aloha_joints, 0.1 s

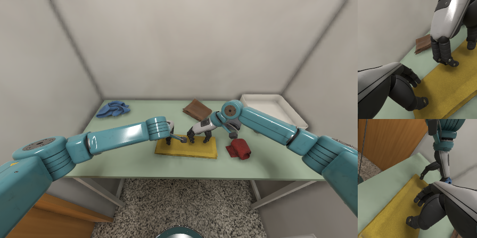R joints 58 39 -63 90 85 -61 -42, 490 -133 852, 0 0 -100, 18 98 0, 40, tips 15 19 124, 21 74 125, 4 74 125. L joints 68 17 -84 95 28 -76 72, 515 5 855, 0 0 -100, -99 17 0, 40, tips 15 -20 124, 21 -75 125, 4 -74 125. Torso joints 309. Base. Head -5 46. Camera 148 -7 1365, 69 -6 -72, -9 -100 0
[1.193, 0.299, -1.471, 1.661, 0.481, -1.326, 1.253, 0.41, 0.015, -0.020, 0.124, 0.021, -0.075, 0.125, 0.004, -0.074, 0.125, 1.017, 0.684, -1.098, 1.568, 1.480, -1.066, -0.738, 0.42, 0.015, 0.019, 0.124, 0.021, 0.074, 0.125, 0.004, 0.074, 0.125, 0.309, 0.000, 0.000, 0.000, -0.088, 0.803]

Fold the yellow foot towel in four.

[1.165, 0.292, -1.483, 1.628, 0.451, -1.291, 1.257, 0.41, 0.015, -0.019, 0.124, 0.021, -0.075, 0.125, 0.004, -0.074, 0.125, 0.995, 0.669, -1.103, 1.530, 1.479, -1.047, -0.781, 0.42, 0.015, 0.020, 0.125, 0.022, 0.074, 0.126, 0.004, 0.074, 0.125, 0.309, 0.000, 0.000, 0.000, -0.087, 0.803]
